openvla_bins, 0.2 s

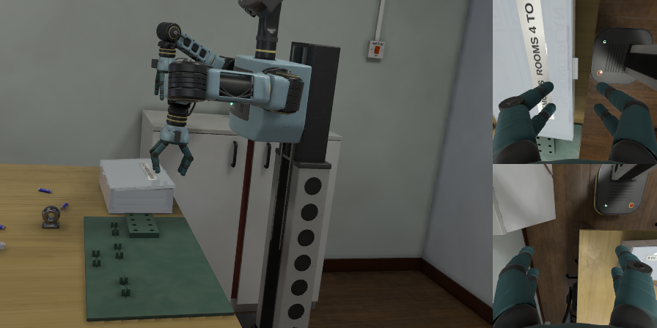R -296 -251 2063, -10 97 23, 29 25 -92, 112, tips 19 -66 131, 19 66 131, -19 66 131, -19 -66 131. L -229 14 1702, -17 97 19, 93 10 35, 60, tips 18 38 131, 19 -38 131, -19 -38 131, -19 38 131. Base. Camera 525, 10 -97 -23

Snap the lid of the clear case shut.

128 128 128 128 128 128 255 128 128 128 128 128 128 128 128 128 128 128 128 128 125 144 131 130 122 137 128 128 128 128 128 128 128 128 128 128 128 128 128 128 128
